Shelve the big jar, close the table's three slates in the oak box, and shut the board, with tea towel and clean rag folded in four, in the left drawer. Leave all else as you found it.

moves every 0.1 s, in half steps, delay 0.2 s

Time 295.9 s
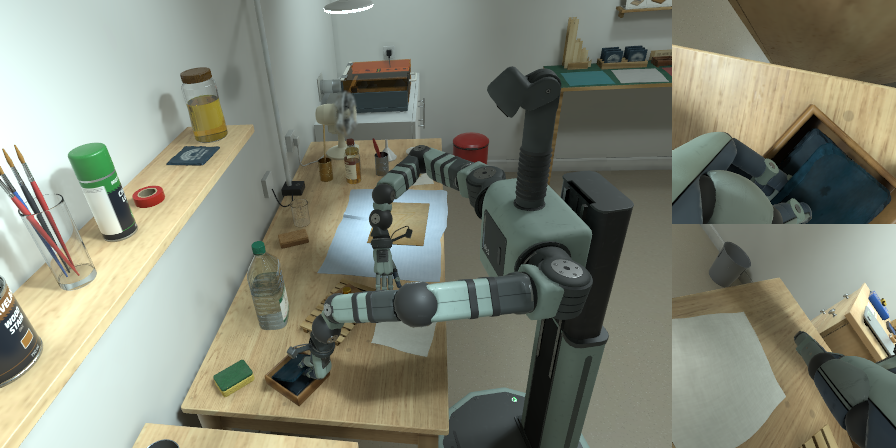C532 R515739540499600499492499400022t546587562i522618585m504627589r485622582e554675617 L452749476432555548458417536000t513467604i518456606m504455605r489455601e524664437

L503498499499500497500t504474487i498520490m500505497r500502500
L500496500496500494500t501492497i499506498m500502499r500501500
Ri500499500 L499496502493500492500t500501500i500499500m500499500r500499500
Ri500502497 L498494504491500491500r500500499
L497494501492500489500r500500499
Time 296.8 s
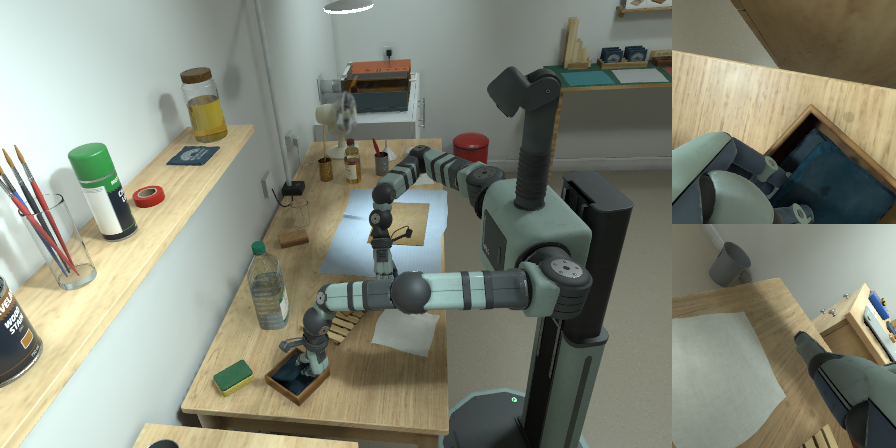C532 R515739540499600499492499400022t546587562i522618585m504627588r485622582e554675617 L450748477439566543449425543003t513469604i518454606m504453606r489453601e523665450

L499494502495500496500t500508500i500488498m500492499r500491501
L503496499i499487497m500492499r500491501
L504498497498500499500i500494499m499494500
Li500500501m499497500r500497500
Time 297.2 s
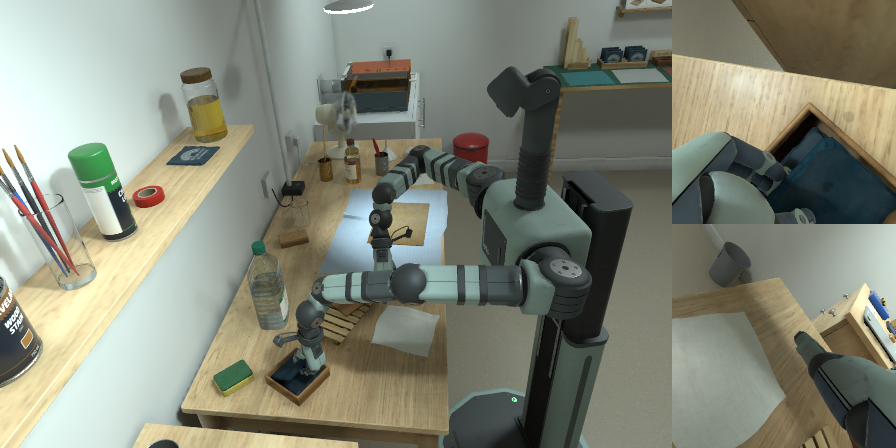C532 R515739540499600499492499400022t546587562i522618585m504627588r485622582e554675617 L449747478443571540445430546017t513475604i518445605m504446605r489445602e524668457

L505498498
hold
Lm500501500
Li500502500
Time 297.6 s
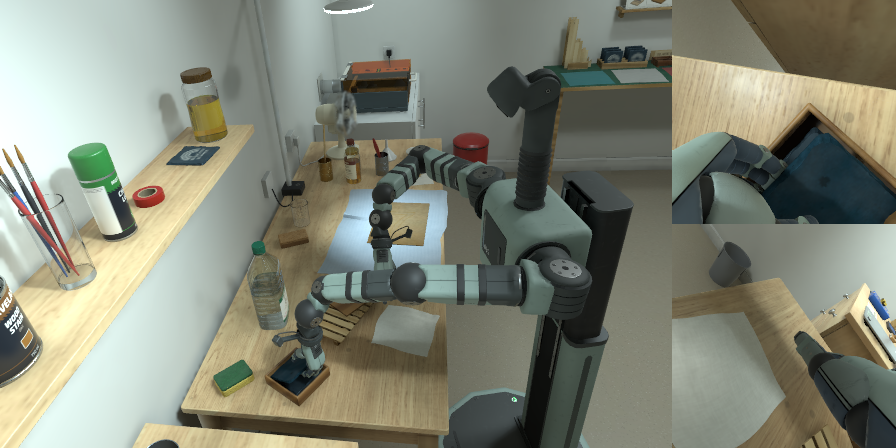C532 R515739540499600499492499400022t546587562i522618585m504627588r485622582e554675617 L449747478443572540445431547023t513478604i518442605m503442605r489441602e524668458

Lr501501500
Ri500499500
Ri501502497 L505496498r500502500
hold
Li500502499
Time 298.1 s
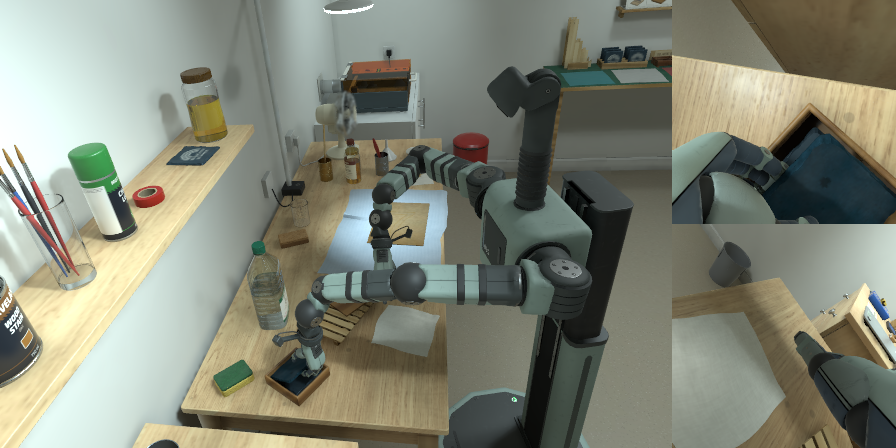C532 R515739540499600499492499400022t546587562i522617586m504627588r485622582e554675617 L450747478443572540445431547023t512478604i518443606m503442605r490442602e524668458

Ri500503496 Lm500501500
hold
hold
L506500496
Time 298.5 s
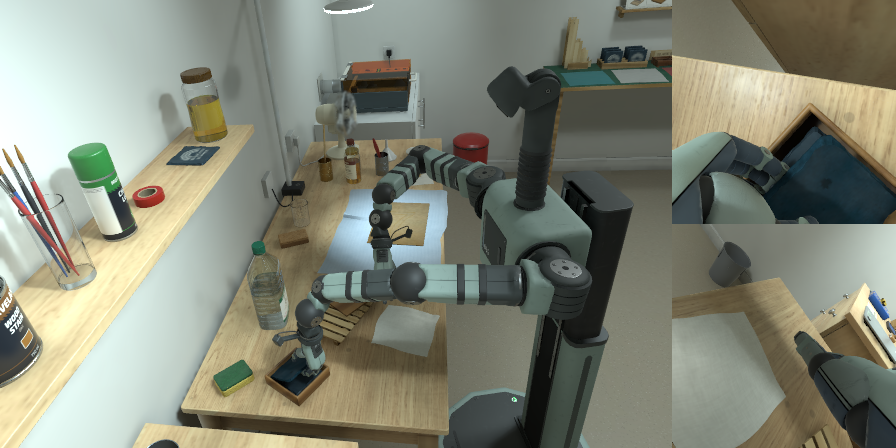C532 R515739540499600499492499400022t546587562i522618585m504627588r485622582e554675617 L450747478443572540445431547022t512478604i518444605m503443605r489443602e524668458

L507500495
L510500494i499500500
Rm500502497 L510502494
L511504492
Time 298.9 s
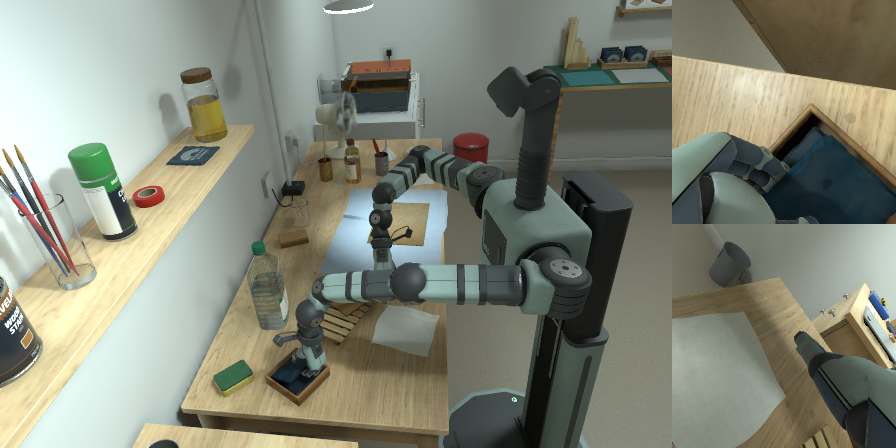C532 R515739540499600499492499400023t546587562i522618585m504627588r485622582e554675617 L450747478443572540445431547022t512478604i518444605m503443605r489443602e524667456

L512504493
L511504492i501500500
Rm500502497 L511504492
L511504492i501500501
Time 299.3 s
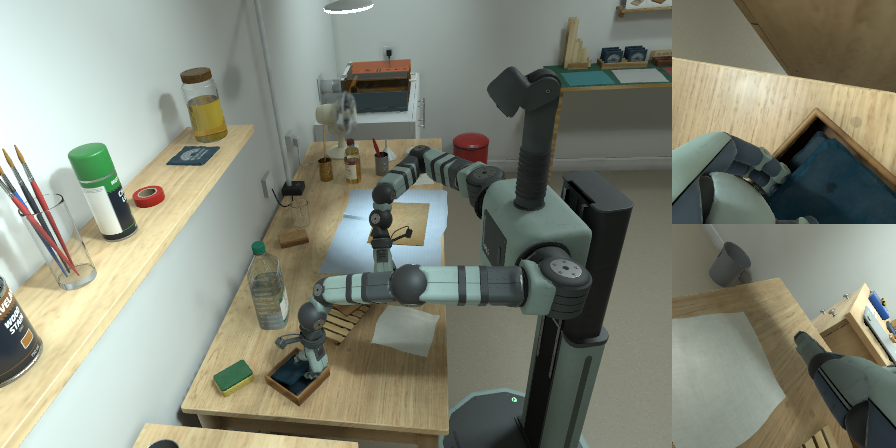C532 R515739540499600499492499400022t546587562i522618585m504627588r485622582e554675617 L452749476443572540445431547022t512478604i517444605m503443605r489443602e524667454

L512502493
L511502492
L512500493
Ri500499500 L513500491i500500499
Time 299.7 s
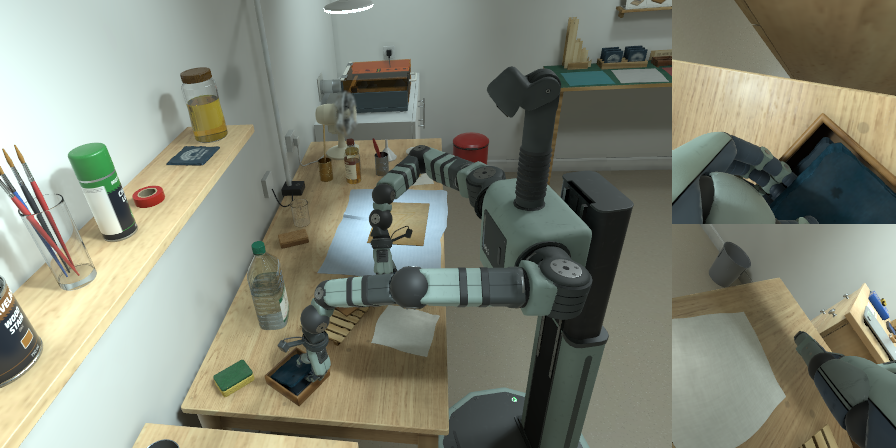C532 R515739540499600499492499400022t546587562i522618585m504627589r485622582e554675617 L453750475443572540445431547022t512478604i518443606m503444605r489443602e523666451

Ri500502497 L511500490m500498500
L511500490m500497500
L511500490m500497501
L511498492m500497501
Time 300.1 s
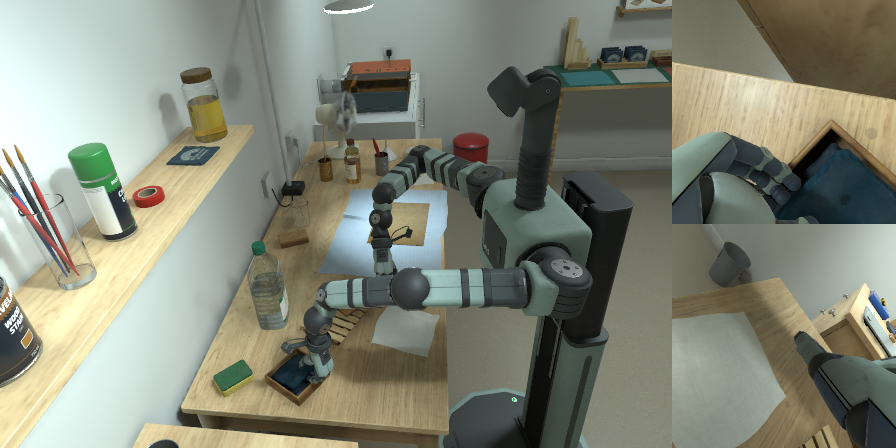C532 R515739540499600499492499400022t546587562i522617586m504627589r485622582e554675617 L455750474443572540445431547021t512478604i518444605m503445605r489443602e523664448

L512498493
L511498492m500499500
L508498493m500501500
L506498496m500501500
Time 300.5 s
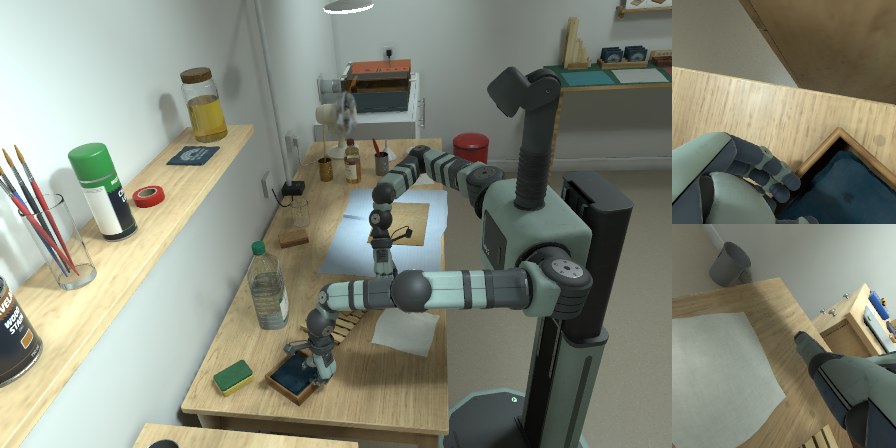C532 R515739540499600499492499400022t546587562i522618585m504627589r485622582e554675617 L457750472443572540445431547022t512478604i518444605m503443605r489443602e524663444

hold
hold
L504500497
hold
R502498501 L508492493
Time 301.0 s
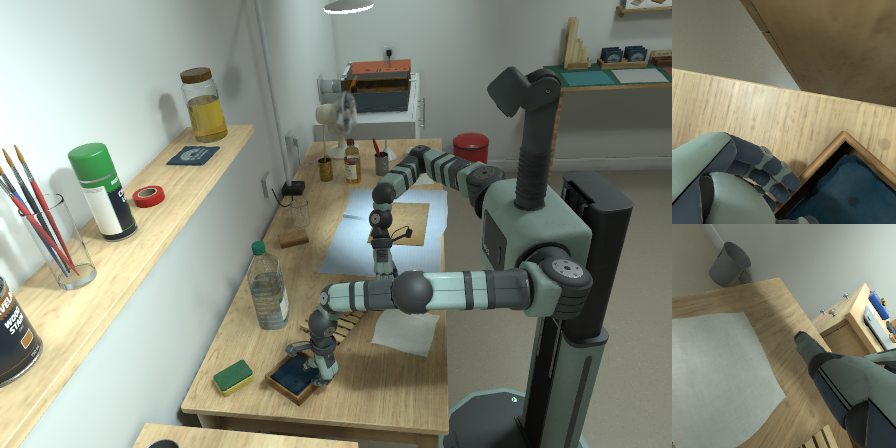C532 R515739540499600499492499400022t546587562i522618585m504627589r485622582e554675617 L457750472443572540445431547022t512478604i518444605m503443605r489443602e524662444

R502498505500502500500 L517476488
R503496512500504500500i500499500 L525462481500502500500
R504494520500506500500i501502497 L532454475498504499500
R502494523500506500500 L530458483492512498500t500501500i500499500m500499500r500499500
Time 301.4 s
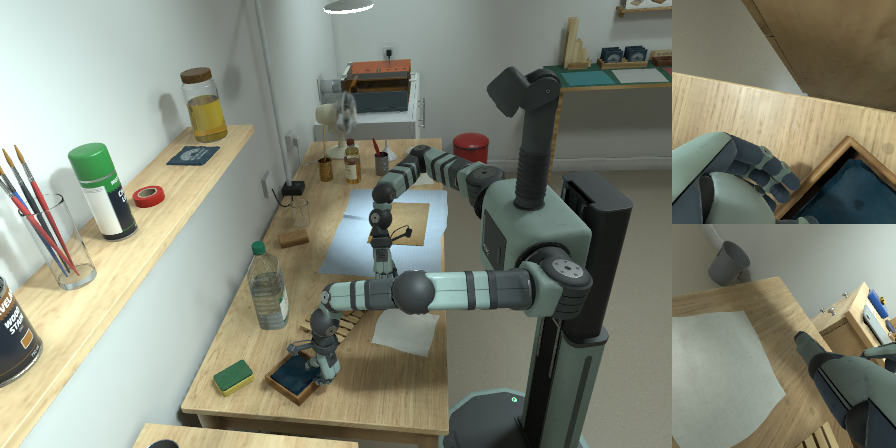C532 R515739541499600499490499400022t546587562i522618585m504627588r485622582e555675618 L460746469443572540445431547022t512478604i518444605m503443605r489443602e525658439

R501494525500506500500 L519474498486522498500
R500494527500508500500i500503496 L510490507480526495500t500502500i500498500m500498500r500498500
R500496527500508500500 L506494510480528495500m500498500
R501496525502506501500 L508494511480530495500t500502500i500497500m500497500r500498500
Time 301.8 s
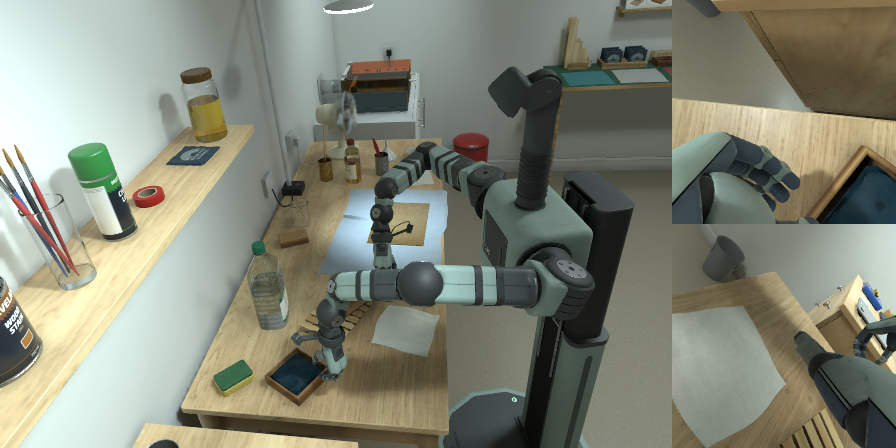C532 R515738547499600499485499401022t546587562i522618585m504627588r485622582e560673620 L464740468450577540451437561024t512479604i518442605m503442605r489442602e526651440

R502494523502506501500 L509492509480530495500m500498500
R503492521500506500500 L509492509480528495500t500502500i500497500m500498500r500498500
R502494523500508500500 L511492510480528495500t500502500
R499494524500508500500 L510492511482528496500t500503500i500498500m500498500r500497500
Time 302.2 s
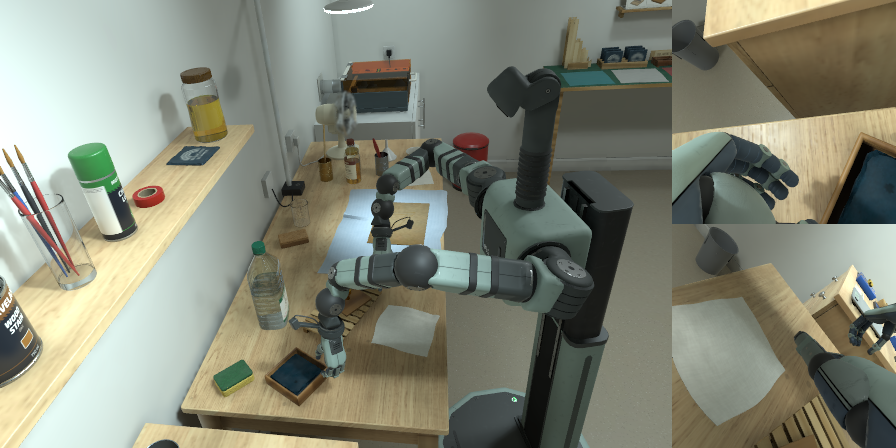C532 R515737553499600499481499402022t546587562i522618585m504627588r485622582e565672622 L466739471462585538465449579029t512481604i518440605m503440605r489440602e526649450

R499494524501506498500 L508492511482528496500
R502494523501506498500 L509494509480530495500t500503500i500498500m500498500r500498500
R502494523500506500500 L509494509480530495500
R502494523500506500500 L510492511480528495500t500502500i500498500m500498500r500498500
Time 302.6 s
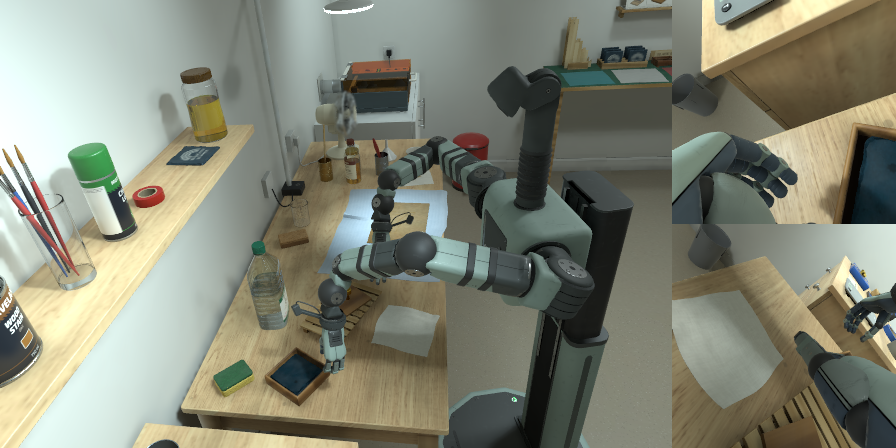C532 R515736558500600500475500403022t546587562i522618585m504627588r485622582e569671624 L468738473473591532482463591033t512484604i518438605m503438605r489437602e528648459

R502494523502506501500 L510492511480528495500
R501494525502508501500 L510494511480528495500t501502500i500498500m500498500r500497500
R501494525500508500500i500499500 L511494510482528496500m500498500
R502494519i500502497 L507494508486522498500e505508522
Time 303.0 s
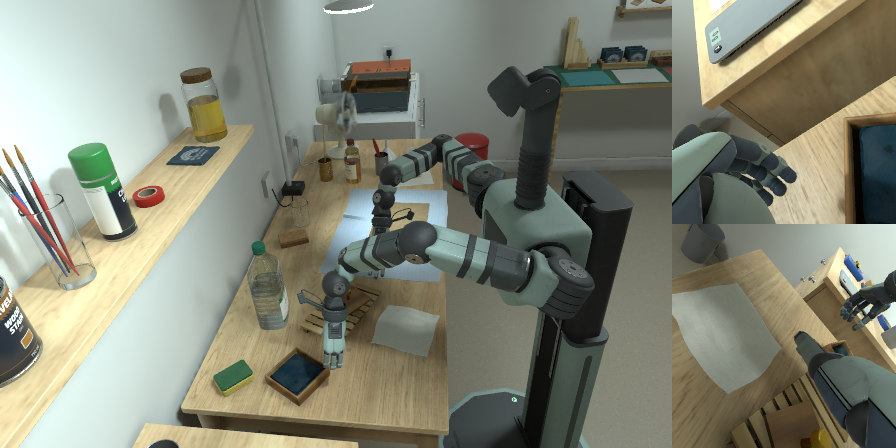C532 R515735564500600500470500404023t546587562i522618585m504627588r485622582e573671625 L470737476483596522502478597037t512485604i518436605m503436605r489435602e530648468

R501496507500502500500 L505498503494512499500t500501500e496514505
R501498498 Le492518494
R501498503502502501500 L504498500495508497500t500502500i500499500m500499500r500499500e496518500
R502496514500504500500 L507494508487518496500
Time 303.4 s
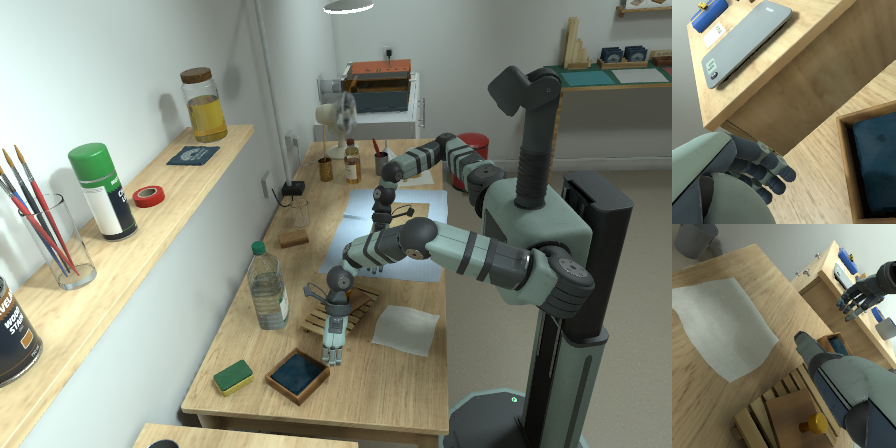C532 R515734567500600500468500405022t546587562i522618585m504627588r485622582e575670625 L471736477486598518512484598040t513487604i518435605m503434605r489434602e530649470

R503496517500504500500 L509496509488518497500t500501500
Le496512503
Le491518491
R501498503500502500500m500502497 L504498497494508499500t500501500i500498500m500499500r500499500
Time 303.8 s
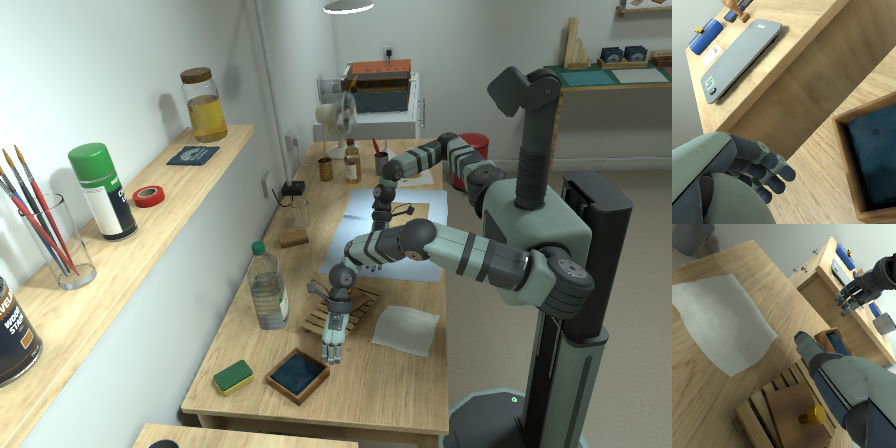C532 R515734570500600500466500406023t546587562i522618585m504627588r485622582e577670625 L472736479490599512522491597042t513488604i518434605m503433606r489433602e530651471

R501496512500506500500 L506496505486520498500
R502496514500506500500 L509494509487520498500e503508517
R503498508 L508496506494510499500e496516500
Rm500502497 Li499500500e495516493
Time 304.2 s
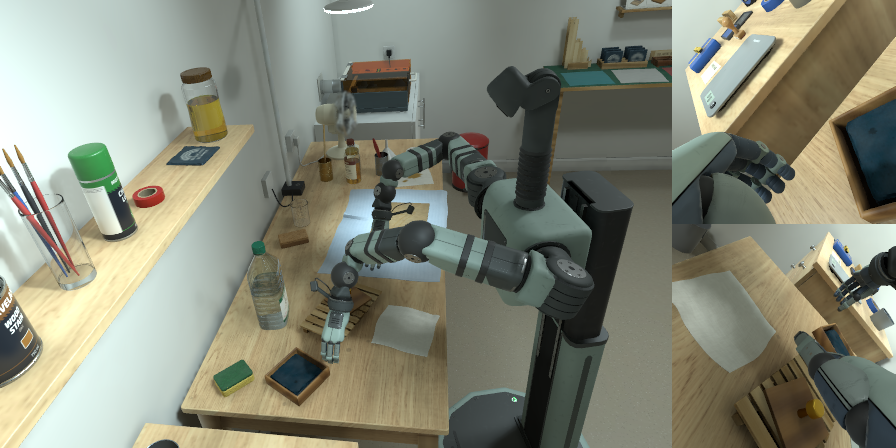C532 R515734572500600500463500407022t546587562i522618585m504627588r485622582e579670625 L473735479492600505532497595043t513489604i518432605m503433606r489432602e530652473

R501498503502504501500 L503498499496506498500t500502500i499499500m500498500r501499500e496518500
R501498512502508501500 L506496505488518497500e503510512
R502498514500508500500i500499500 L510494507487520496500t500501500i500499500m500499500e504508515
Ri501502497 Lr500499500e499512506
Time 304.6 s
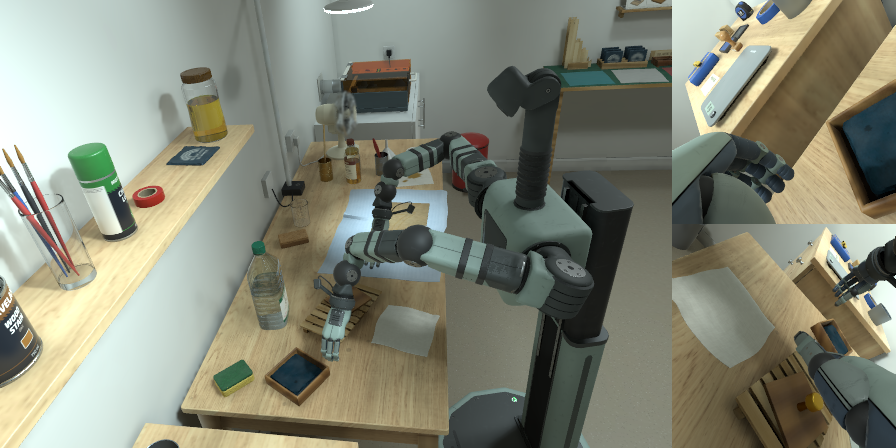C532 R514734573500600501460501408022t546587562i522618584m504627589r485622582e580669626 L473735480494600501538501592046t513490604i517432605m503431605r490432602e530654472

hold
R499498502500502500500 L502500501496508500500t500501500i500499500m500499500r500498500
R499498511500506500500i500503496 L506498510490520497500t500500501i500500501m501500500r499500500
R502498519500510500500 L512494526490530497500t500502500i500498500m500498500r500498500e505496509
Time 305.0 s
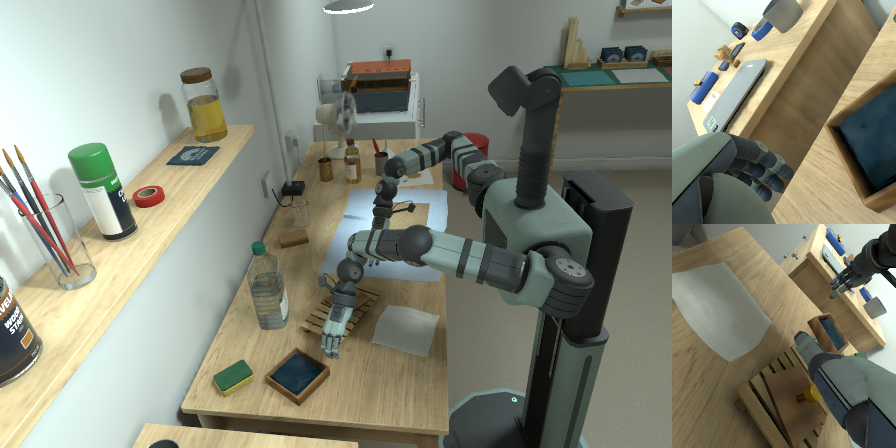C532 R514734575500600500458500409022t546587562i522618585m504627589r485622582e581669626 L474735481495600497545505589046t513490604i517431605m503431605r490431602e530655473

R503498521500510500500 L513494542496534498500t500501500i501500500m500500499r499500500
R501498521500510500500 L511496547501534498500t500502500i500498500m500498500r500498500
R499498520500510500500 L510498549502534496500t500501500i500499500m500499500r500499500e504494502
R499500520502512501500 L510498549502536496500t500502500i500498500m500498500r500498500
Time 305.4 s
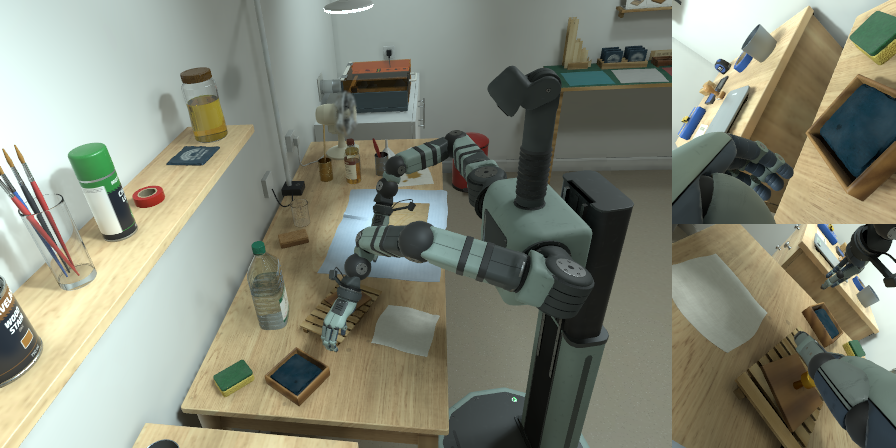C532 R514734580500600500452500412022t546587562i522618585m504627589r485622582e584669626 L476734489495600494565508576049t512492604i518430605m503430605r489430602e531653474

R500498518502512501500 L510498549504536497500t500501500i500499500m500499500r500499500
R502498519500510500500 L509498551504534497500i500499500m500498500r500499500e502494501
R501498521499510502500 L510498549502534496500m500499500e503496504
R499498520500510500500 L510498549501536498500t500501500i500499500m500499500r500498500e502498501
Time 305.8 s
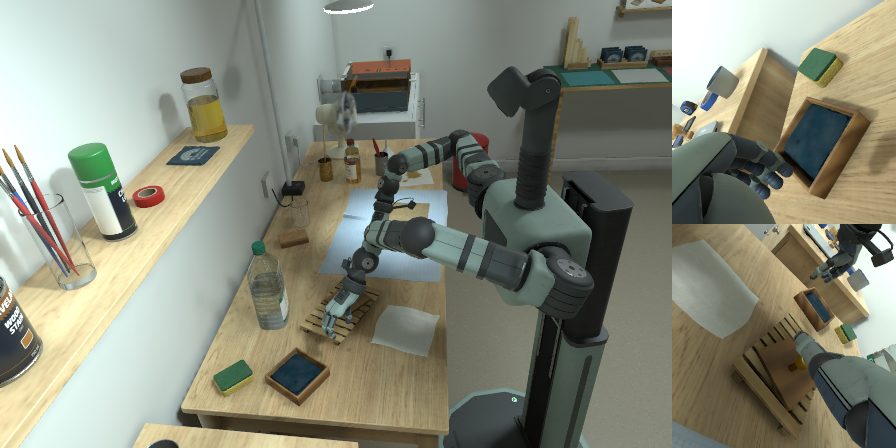C532 R514734584500600500444500417022t546587562i522618585m504627589r485622582e587669626 L477734500497600496583505556052t512493605i518428605m503428605r489428602e531651474

R502500519500510500500 L510498549503536499500r500499500e497504496
R502498519500510500500 L510498549504534497500t500502500i500498500m500499500r500498500e497504496
R502498519500510500500 L510496549502534496500t500501500i500499500r501500500
R499498520500510500500i500499500 L510496549502536496500t500502500i500498500m500498500r500499500e499502502
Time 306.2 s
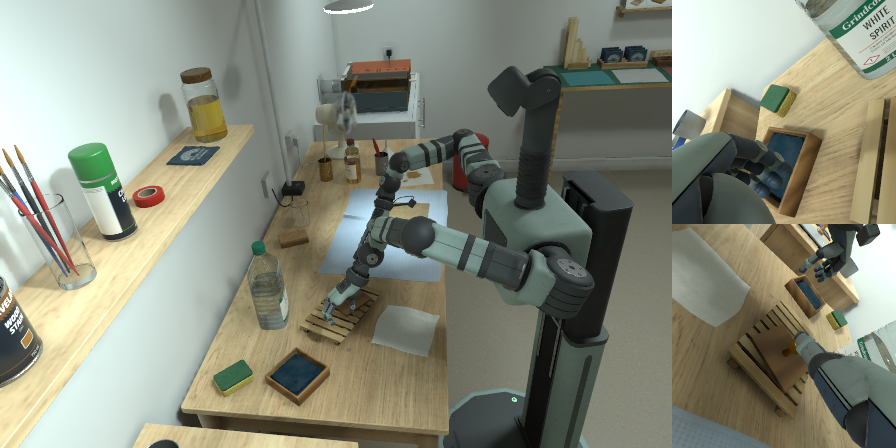C532 R514734589500600500438500421022t546587562i522618585m504627589r485622582e590668626 L479733512498600498595503532054t512494605i518427605m503427605r489427602e531650474

R501498521500512500500i500502497 L509498551504536497500t500501500i500499500m500499500e495510496
R499498520502512501500 L508502553504536497500i500499500m500499500r500499500e492522494
R499498520502510501500 L509504555503534499500t500501500m500499500r500499500e495526502
R499498520500510500500 L509510560503534499500e499524515
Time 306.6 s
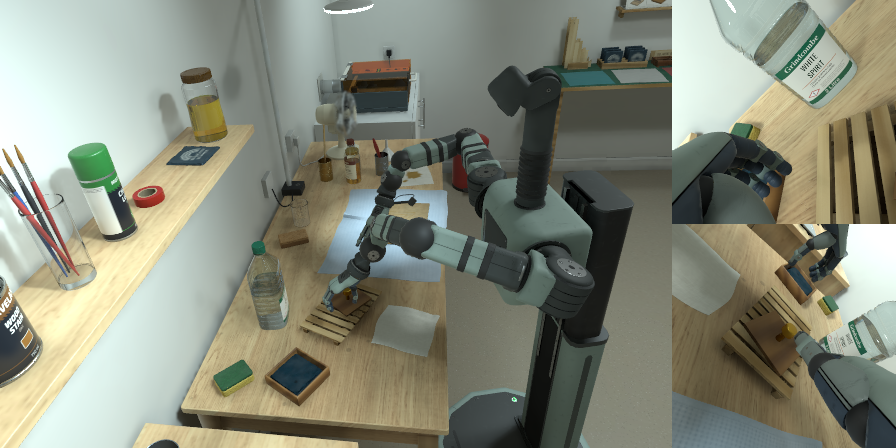C532 R514734594500600500432500427022t546587562i522617586m504627588r485622582e592668626 L481733523500600499600500505056t512495605i518426605m503426605r489426602e531652473

R502498519500510500500 L511520570500536500500e502540523
R501498521500510500500e507492499 L512524577502536501500e495572515
R501498521500510500500 L513526579502536501500e497608510
R499498515500510500500 L508522562502532501500e501616503
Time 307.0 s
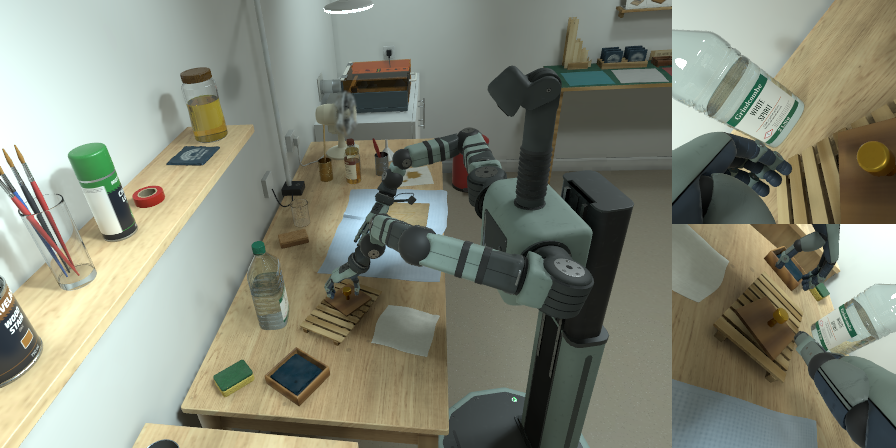C532 R513734598500600500426500432022t546587562i522618585m504627588r485622582e594667626 L483737539500600500598500479057t512496605i518426605m503425605r489425602e530662476

R499498511500508500500 L507518546501524503500e510610503
R502498505 L505510522499514502500e513582502
R504498502 L504504506e509540504
Le505510504
